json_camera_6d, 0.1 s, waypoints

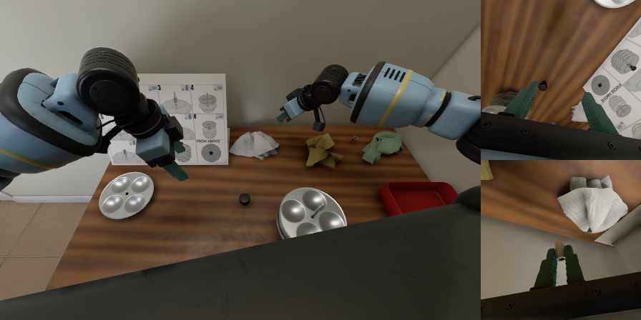R 147 -150 653, -34 16 93, -77 52 -37, 14. L -138 3 432, 20 53 82, -25 -78 57, 70. Base. Camera 563, 0 -60 -80
{"right": {"position": [0.147, -0.150, 0.653], "rotation": [0.539, 0.841, 0.048, -0.772, 0.516, -0.370], "gripper": 0.014}, "left": {"position": [-0.138, 0.003, 0.432], "rotation": [-0.947, 0.321, 0.026, -0.250, -0.783, 0.570], "gripper": 0.070}, "base": [0.000, 0.000, 0.000]}

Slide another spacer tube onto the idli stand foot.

{"right": {"position": [0.154, -0.148, 0.592], "rotation": [0.690, 0.710, 0.142, -0.580, 0.659, -0.478], "gripper": 0.000}, "left": {"position": [-0.137, 0.003, 0.432], "rotation": [-0.949, 0.313, 0.029, -0.241, -0.784, 0.573], "gripper": 0.070}, "base": [0.000, 0.000, 0.000]}
